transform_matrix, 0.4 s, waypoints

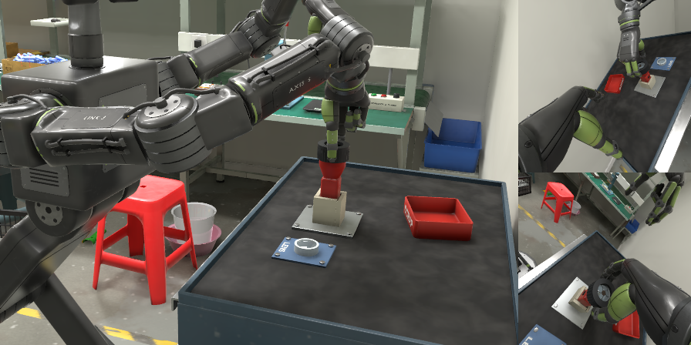R 509 32 144, 1 -1 -100, -17 99 -1, 56, tips 15 9 124, 24 80 125, 6 80 125, -10 42 56, -22 41 51. L 435 245 255, 3 -1 -100, -88 47 -3, 96, tips 15 12 123, 23 -106 124, 6 -106 125, -10 -40 66, -21 -39 60. Base. Camera 747 -983 458, -33 88 -33, 93 36 3
right matrix: -0.986 -0.168 0.010 0.509 -0.168 0.986 -0.013 0.032 -0.007 -0.014 -1.000 0.144; gripper: 0.056; thumb: 0.015 0.009 0.124; index: 0.024 0.080 0.125; middle: 0.006 0.080 0.125; ring: -0.010 0.042 0.056; little: -0.022 0.041 0.051
left matrix: -0.472 -0.881 0.031 0.435 -0.882 0.471 -0.013 0.245 -0.003 -0.034 -0.999 0.255; gripper: 0.096; thumb: 0.015 0.012 0.123; index: 0.023 -0.106 0.124; middle: 0.006 -0.106 0.125; ring: -0.010 -0.040 0.066; little: -0.021 -0.039 0.060
base: 0.000 0.000 0.000

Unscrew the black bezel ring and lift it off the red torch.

right matrix: -0.794 0.607 0.011 0.509 0.607 0.794 -0.013 0.031 -0.016 -0.004 -1.000 0.145; gripper: 0.064; thumb: 0.015 0.006 0.124; index: 0.024 0.087 0.125; middle: 0.006 0.087 0.125; ring: -0.010 0.041 0.062; little: -0.022 0.039 0.058
left matrix: -0.472 -0.881 0.032 0.434 -0.882 0.471 -0.012 0.245 -0.004 -0.033 -0.999 0.255; ring: -0.010 -0.040 0.067
